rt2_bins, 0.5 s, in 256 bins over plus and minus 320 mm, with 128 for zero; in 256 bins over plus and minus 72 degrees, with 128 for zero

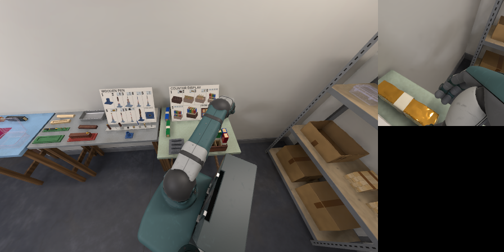R 40 -757 75, 50 -26 -83, -74 -62 -26, 47, tips 15 16 125, 24 78 125, 6 78 125. Base. Head -64 50. Camera -26 104 855, 28 -58 -77, -90 -44 0

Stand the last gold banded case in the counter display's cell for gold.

0 132 125 112 133 128 129 130 128 128 128 128 128 128 128 128 128 128 128 128 128 128
